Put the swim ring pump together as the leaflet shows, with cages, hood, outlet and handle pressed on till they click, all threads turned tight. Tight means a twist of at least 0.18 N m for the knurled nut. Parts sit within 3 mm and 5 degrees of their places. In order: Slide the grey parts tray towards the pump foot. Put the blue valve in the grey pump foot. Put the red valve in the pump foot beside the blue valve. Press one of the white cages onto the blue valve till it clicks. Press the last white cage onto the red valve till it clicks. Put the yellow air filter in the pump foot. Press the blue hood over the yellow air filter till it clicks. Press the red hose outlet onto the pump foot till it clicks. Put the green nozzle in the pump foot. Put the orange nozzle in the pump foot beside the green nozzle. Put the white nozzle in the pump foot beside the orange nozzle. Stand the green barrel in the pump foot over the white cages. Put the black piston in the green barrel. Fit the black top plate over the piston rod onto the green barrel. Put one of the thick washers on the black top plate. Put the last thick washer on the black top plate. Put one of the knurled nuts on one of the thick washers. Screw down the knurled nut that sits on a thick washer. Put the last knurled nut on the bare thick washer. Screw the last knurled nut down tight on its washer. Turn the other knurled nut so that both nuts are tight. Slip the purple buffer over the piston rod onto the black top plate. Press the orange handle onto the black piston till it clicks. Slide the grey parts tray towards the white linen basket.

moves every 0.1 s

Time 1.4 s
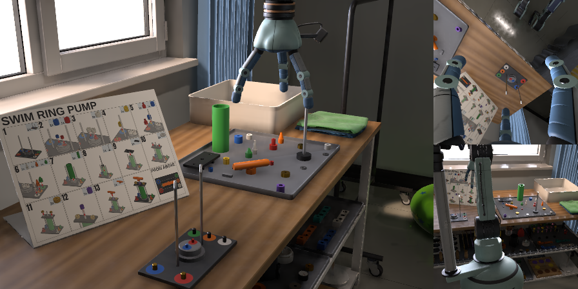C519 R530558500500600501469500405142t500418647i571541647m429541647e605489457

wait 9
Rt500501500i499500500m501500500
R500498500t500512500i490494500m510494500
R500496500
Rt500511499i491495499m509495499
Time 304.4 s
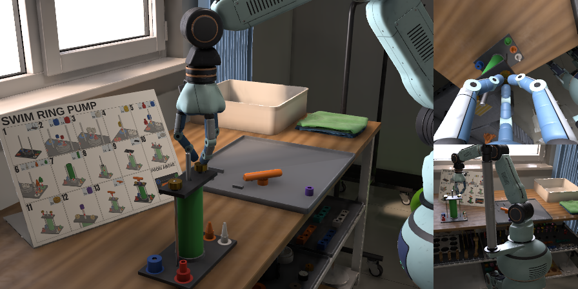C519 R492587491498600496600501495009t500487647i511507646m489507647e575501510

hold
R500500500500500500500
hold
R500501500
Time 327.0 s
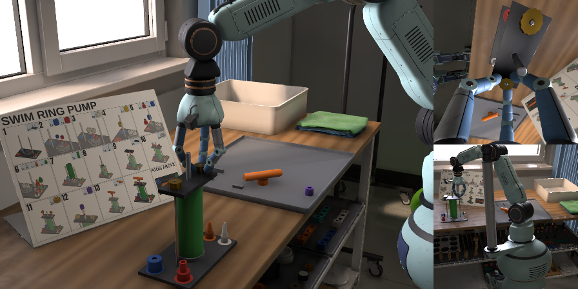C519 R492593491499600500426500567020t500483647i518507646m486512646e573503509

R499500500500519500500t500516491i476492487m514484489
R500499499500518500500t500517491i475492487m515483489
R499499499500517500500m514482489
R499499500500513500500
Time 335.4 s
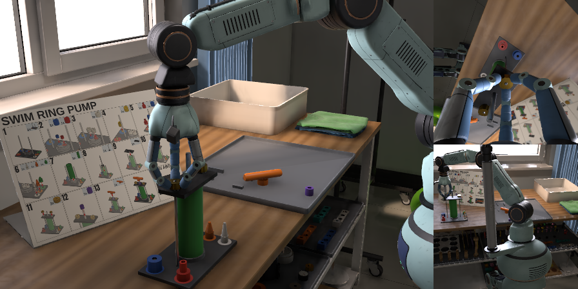C519 R480592470499600500412500547021t500482646i516509646m484510646e562514499

R500500500500516500500
R500499500500510500500m512490493
R500500500500504500500t500513494i483492491m513488492
Rt500515493i481491489m515487490
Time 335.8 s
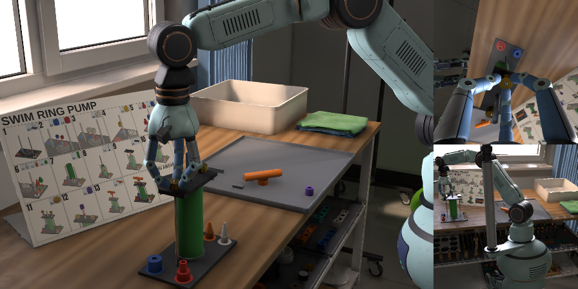C519 R480592470499600500420500560020t500482646i516508646m484510645e562514499

Rt500516492i479490488m518486489
R500499500500499500500t500512494i484492491m513490492
R500499500500494500500t500504499i494497498m505497498
R500500500500489500500t500499500i501500500m499501500
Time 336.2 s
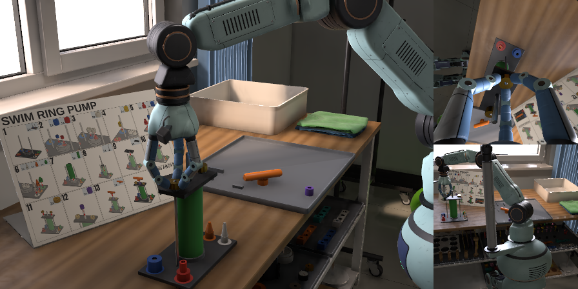C519 R480592470499600500418500557021t500482646i516509646m484509645e562514499

R500500500500486500500t500497500i503501500m497502500
R500500500500482500500
R500500500500470500500
R500500500500458500500t500499500
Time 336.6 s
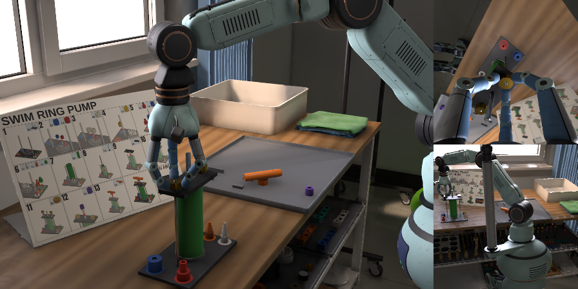C519 R480592470499600500404500529027t500479646i519510646m481511646e562514499

R500500500500453500500m501500500
R500500500500452500500t500499500i501501500
R500500500500452500500t500499500m500500501
R500500500500455500500m499500501
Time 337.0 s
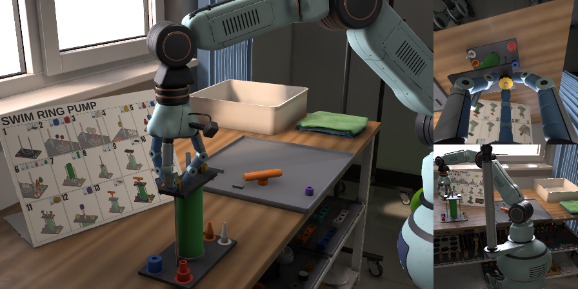C519 R480592470500600500409500458028t500478646i519510646m481511646e561514499

R500500500500472500500t500499500
R500500500500490500500
Ri501501500m499500500
hold
Rt500504500i497499500m504498500
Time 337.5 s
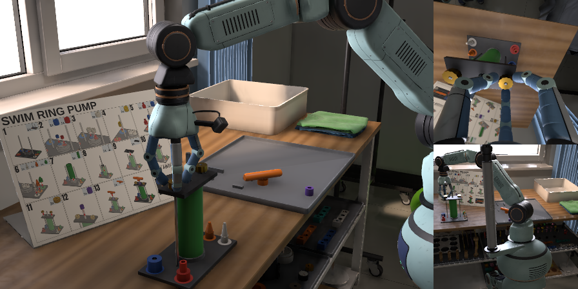C519 R480592470500600500423500437030t500477646i520511646m480511646e561514499

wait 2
Rt500504500i497498500
Rt500501500i500500501
Rt500506497i492496496m509495495
Rt500512494i485491492m517490491
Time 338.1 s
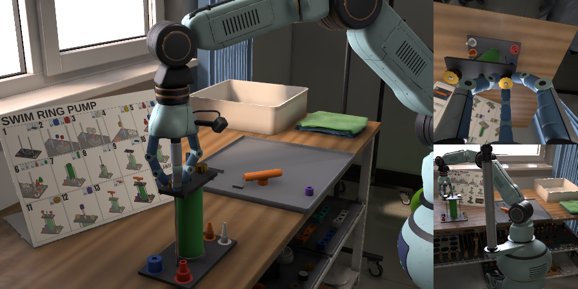C519 R480592470500600500422500437023t500481646i517510647m483510647e561514499

hold
Ri486493493m515491492
Rt500510495
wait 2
R500499500500512500500
R500499500500523500500
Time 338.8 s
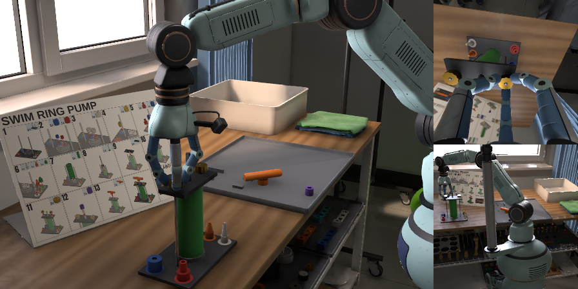C519 R480592470500600500418500443020t500482646i516508646m485510646e561514499

R500500500500525500500
R500500500500524500500
R500499500500521500500i485496493m513490492
R500499500500519500500
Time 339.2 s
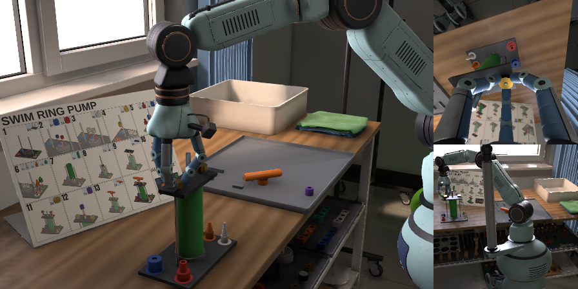C519 R480592470500600500403500474020t500482646i517507646m485510646e561514499

R500499500500518500500t500511495i483496492m514488492
R500499500500518500500t500513494i481495490m516487490
R500499500500518500500t500514493i479494489m517486489
R500499500500518500500t500515492i478493488m518485487
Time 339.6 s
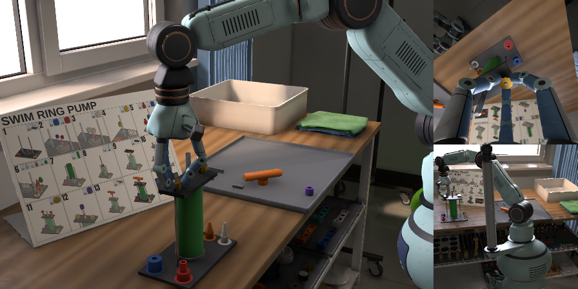C519 R480592470500600500400500502020t500482646i517508646m485510646e561514499

R500499500500518500500m518485488
R500499500500518500500t500515493i478494488
R500499500500518500500
R500499500500518500500
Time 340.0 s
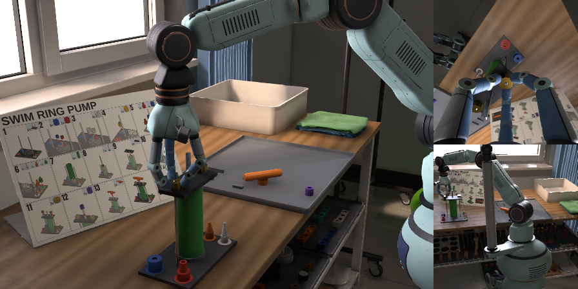C519 R480592470500600500404500528020t500482646i517508646m486510646e561514499

R500499499500518500500
R500499499500517500500
R500499500500513500500i477495488m517483488
R500499500500509500500
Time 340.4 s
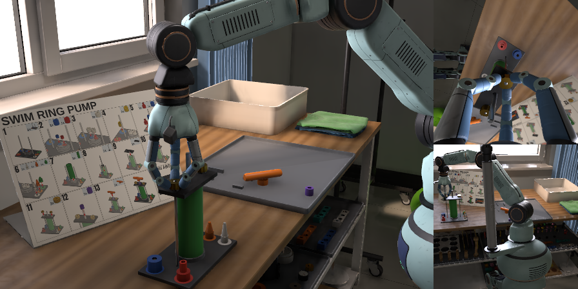C519 R480592470500600500413500550020t500482646i517508646m486510646e561514499

R500499500500507500500
R500499499500506500500
R500499499500506500500
R500499500500506500500
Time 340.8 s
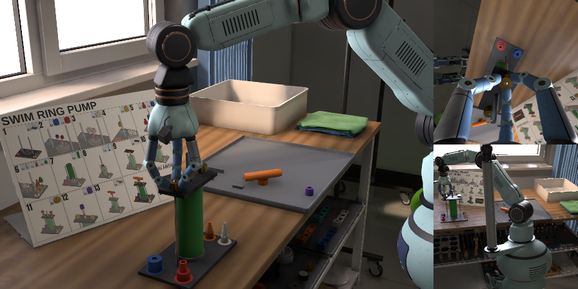C519 R480592470500600500418500557020t500482646i517508646m486510646e561514498

Ri477496488m516482488
hold
hold
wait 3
Ri477496488m515481488
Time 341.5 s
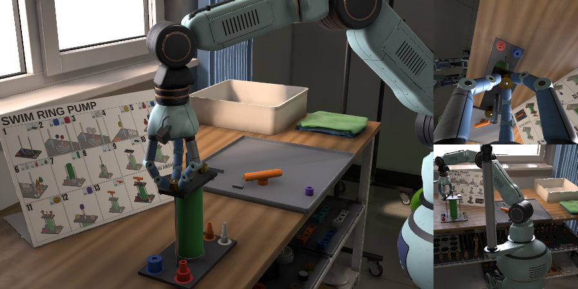C519 R480592470500600500419500559020t500482646i516508646m486510646e561514499

hold
hold
R501498499500495500500t500508496i489496495m509491495
R501498499500489500500t500501500i502498501m500501500
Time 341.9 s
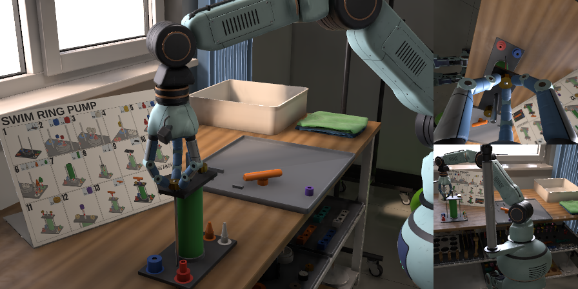C519 R480592470500600500416500555020t500482646i514512645m485510646e561514499

R500499499500486500500t500498500i504499501m498501500
R500499499500483500500t500497500i505499500m498502500
R500500500500471500500
R500500500500458500500i502499499
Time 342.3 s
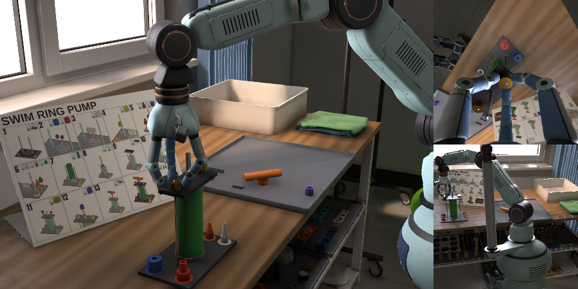C519 R480592470500600500402500520027t500479646i519511646m483512647e561514498

R500500500500453500500i501499500m500500499
R500500500499452500500i500499500
R500500500499452500500
R500500500500455500500
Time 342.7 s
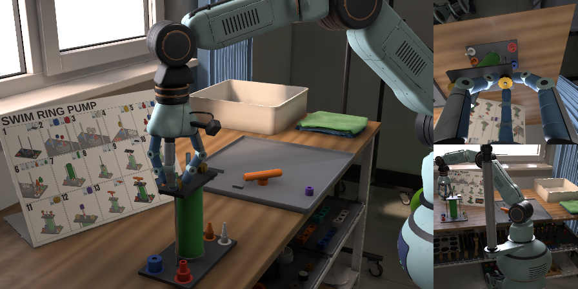C519 R480592470500600499409499459027t500479646i519510646m483512646e561514499

R500500500500471500500m498500500
hold
hold
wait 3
R500501500
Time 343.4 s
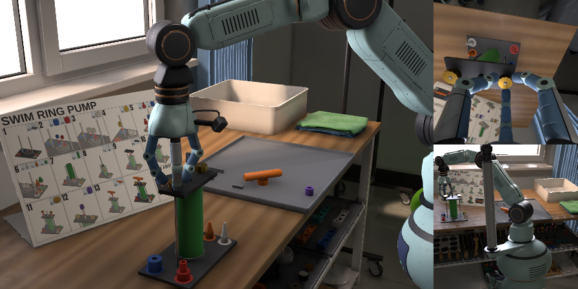C519 R480592470500600499422500437028t500478646i519510646m481512646e561514499

hold
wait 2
Rt500504501i497500501m503498501
hold
Rt500502501i497499501
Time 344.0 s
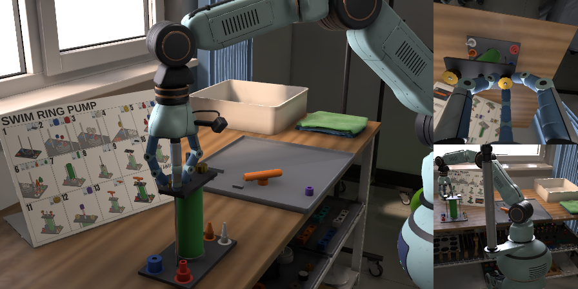C519 R480592470500600499422500437025t500480647i517510646m482511647e561514499

Rt500498500i496498501m500499500
R500501500t500498499i496497500
Rt500507497i496497497m506496497
Rt500514495i488493493m514492493
Rm514492493
Rt500513495i486492492m515491492
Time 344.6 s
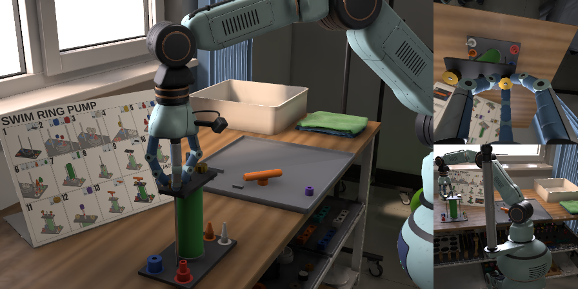C519 R480592470500600499422500437020t500482646i515509646m484510646e561514499

Rt500513494i485491491m516491491
Rm516491492
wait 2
R500500500500511501500
R500500500500523500500
R500499500500526500500
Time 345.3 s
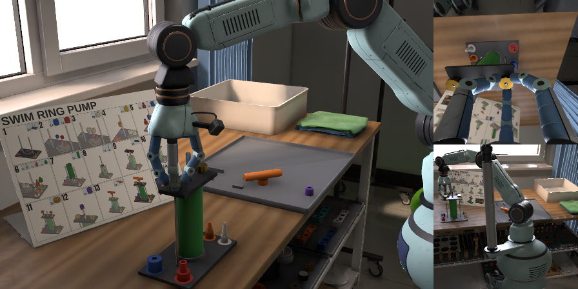C519 R480592470500600499411499455020t500482646i516507646m486512646e561514499

R499500500500524500500
R500500500500521500500i482496491m512488492
R500499500500519500500t500514494i480497491m512486492
R500499500500518500500t500515493i478497489m513483490
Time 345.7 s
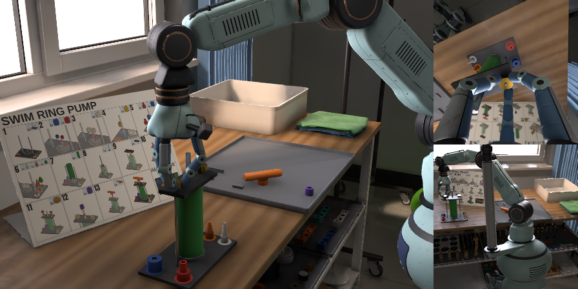C519 R480592470500600500401499485019t500483646i517504646m488514646e561514499

R500499500500518500500t500516492i475497488m515481489
R499499500500518500500t501517491i474498487m515479487
R499499500500517500500t501517491i474499487m514478487
R500499500500513500500t501517491i474501488
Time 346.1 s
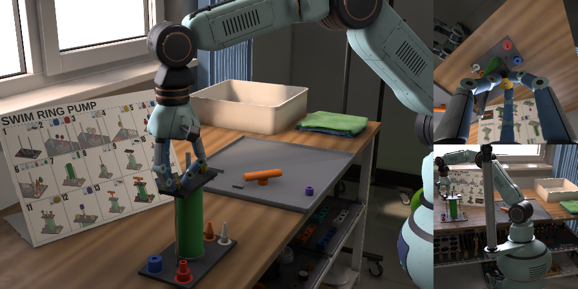C519 R480592470500600500400500507019t500483646i517503646m488514646e561514499

R500499500500509500500t501517491i474502488m513477487
R499499500500507500500
R499499501500507500500t501517491i473503488m513475487
R500499501500507500500
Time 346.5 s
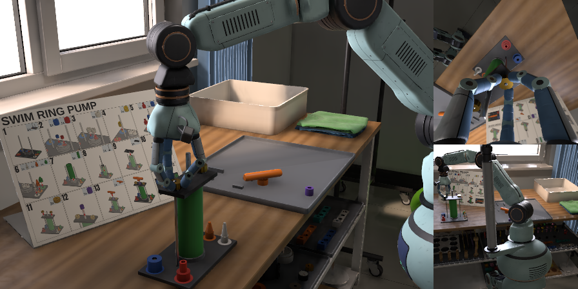C519 R480592470500600500402500519019t500483646i517504646m488514646e561514499

R500500500500498500500t501517491i472504488m512474487
Rt501517492
Rt501517492m512474487
Rt501517491m513474486
Rt502517491m513473486
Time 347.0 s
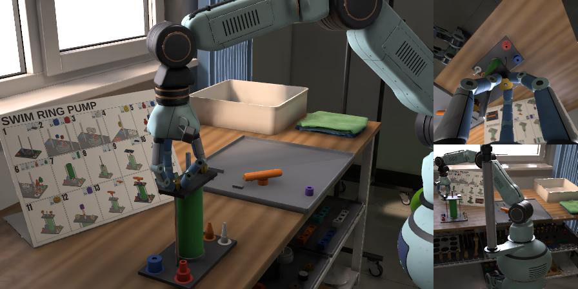C519 R480592470500600500401500516019t500483646i516505646m486513646e561514498

R500500501500499500500t501511495i482500493m510482492
R500500501500494500500t500503499i496501499m502496499
R500499502500490500500t500498500i501501500m499501500
R500500502500487500500t500497500i503502500m497502500
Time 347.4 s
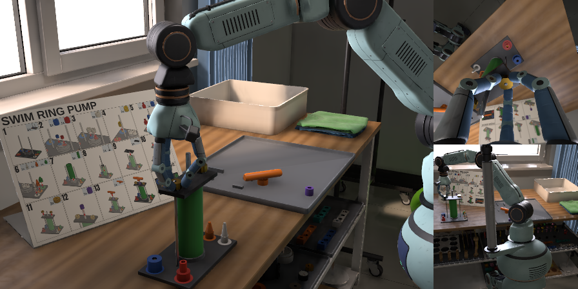C519 R480592470500600500400500507022t500482647i518505647m486514647e561514499

R500500501500487500500t500494500i504504500m495502500
R500500501500492500500t500494500i504506500m493500500
R500500500i503506500m495498500
Rt500498500i501504500
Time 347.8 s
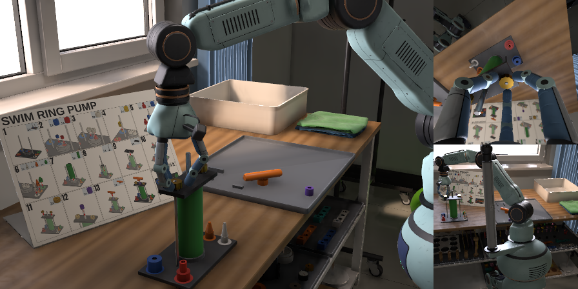C519 R480592470500600500400500494033t500476647i522511646m480514646e561514499

hold
R500497500i499500500m500499500
R500489500
R501479502500499500500
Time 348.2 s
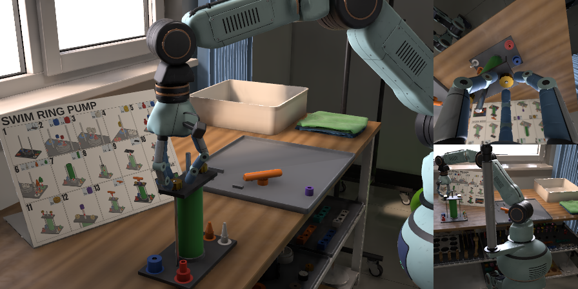C519 R480590470500600500400500494033t500475647i521512646m479513646e562514499

R506469507500498500500
R513465515500497500500
R521467525499496500500
R528477533499496499500
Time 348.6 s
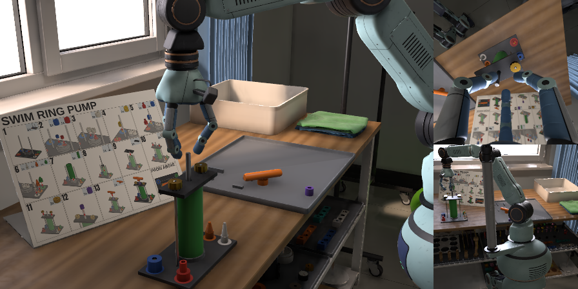C519 R486576477499600499401499490033t500475647i521512646m479513646e569506503

R533492537500496499500
R535505537500496499500
R536515535500496499500
R535521534500496499500
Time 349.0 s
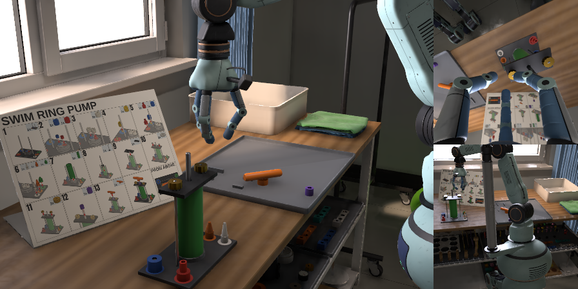C519 R501577493500600498401500484033t500475647i521512646m479513646e584496512

R534524534500496499500
R534524534500496499500
R534523534501496499500
R535523535501496499500
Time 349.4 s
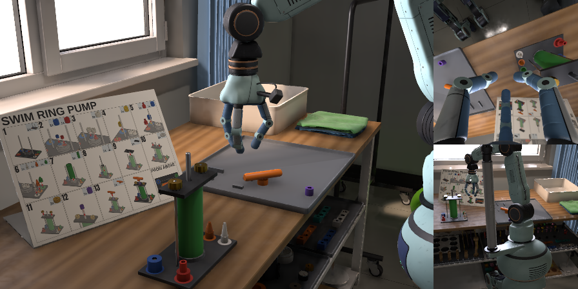C519 R516587508501600498403500478033t500475647i521512646m479513646e595491517

R534521535500496499500
R533520535500496499500
R534520536500496499500
R534519536500496499500
